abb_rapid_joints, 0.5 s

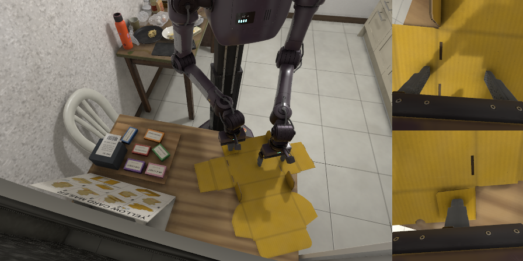R joints -13 6 -25 97 6 -80 19, 355 -101 21, 6 0 -100, 2 -100 0, 0. L joints 5 -2 -26 77 12 -76 16, 455 63 16, 11 0 -99, 2 -100 0, 100. Torso joints 908. Base. Camera 804 -309 906, -55 6 -83, 18 98 -5
T_ROB_R: MoveAbsJ [-12.8,6.5,-25.3,97.1,5.7,-79.6,19.1], vmax, fine, tool0;
T_ROB_R: g_MoveTo 0.0;
T_ROB_L: MoveAbsJ [4.6,-2.2,-26.2,77.0,11.6,-76.4,16.0], vmax, fine, tool0;
T_ROB_L: g_MoveTo 99.7;
Set_torso [908.3];
Set_base [0.0,0.0,0.0];

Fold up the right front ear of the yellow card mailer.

T_ROB_R: MoveAbsJ [-14.5,11.1,-27.6,108.9,6.3,-83.3,18.8], vmax, fine, tool0;
T_ROB_L: MoveAbsJ [4.8,-2.3,-26.4,75.1,11.7,-74.9,16.3], vmax, fine, tool0;
T_ROB_L: g_MoveTo 99.9;
Set_torso [907.4];
Set_base [-0.1,0.0,0.0];
